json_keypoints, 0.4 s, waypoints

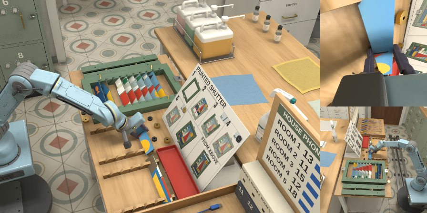R 634 -309 859, 59 -2 -81, 81 -2 59, 39. Base. Camera 329 -1312 1968, 28 69 -67, 93 -36 2
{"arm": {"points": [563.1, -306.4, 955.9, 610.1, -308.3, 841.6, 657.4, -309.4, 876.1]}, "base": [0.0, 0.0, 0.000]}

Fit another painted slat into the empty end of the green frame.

{"arm": {"points": [570.5, -300.9, 991.1, 626.3, -302.4, 882.1, 664.5, -303.4, 912.6]}, "base": [0.0, 0.1, 0.000]}
